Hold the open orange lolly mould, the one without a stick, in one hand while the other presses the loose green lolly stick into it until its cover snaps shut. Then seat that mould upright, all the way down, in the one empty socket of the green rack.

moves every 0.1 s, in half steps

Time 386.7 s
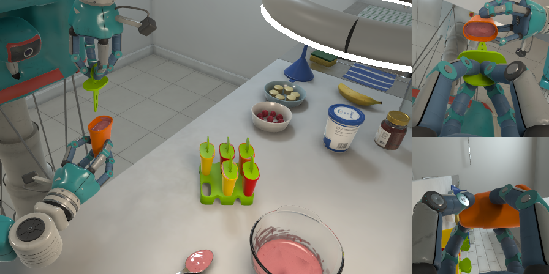C537 R455618390525486596568432472029t500483622i522500623m500525623r482500622e369620345 L457576391488599502553509415001t500508622i509500622m500493622r492500622e467516462

L495514506498498493500t501486491i480501487m502520487r518501489
L493528508496498489500t501486491i480501486m502520486r518501488
L495536509496498489500t501486491i480501486m502520486r518501488
L496542505498500493500t501486491i480501486m502520486r518501488e500502497
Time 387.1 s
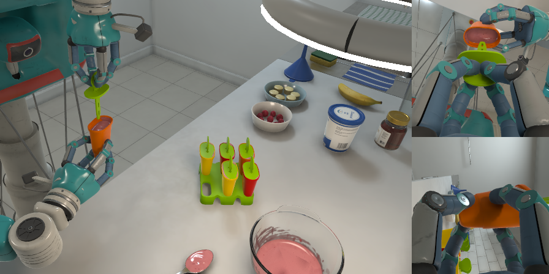C537 R455618390525486596568432472029t500483622i522500623m500525623r482500622e369620345 L456582393494600500554503416001t500508622i509500622m500493622r492500622e467515463

L496546502500500497500t501486491i480501486m502520486r518501488
L496546499t501486491i480501486m502520486r518501488
L497542500t501486491i480501487m502520487r518501489
L497532500t501486491i480501487m502520487r518501489
